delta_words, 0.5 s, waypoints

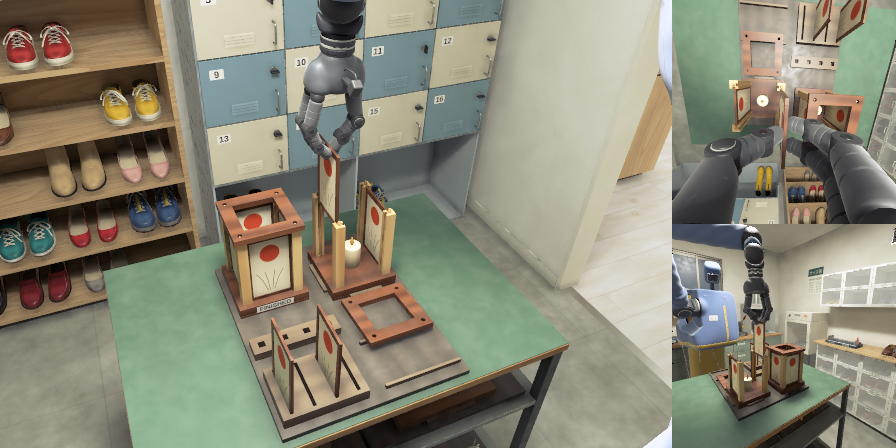R -3 531 941, -6 100 -2, -92 -7 -39, 0, tips 0 -11 176, 15 11 178, -15 12 177. Base. Camera 880, 1 61 79, 100 -2 0

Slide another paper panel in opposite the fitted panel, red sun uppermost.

R right 2 down 93 away 2 close 1t500509496i500492497m500494498 B500500500
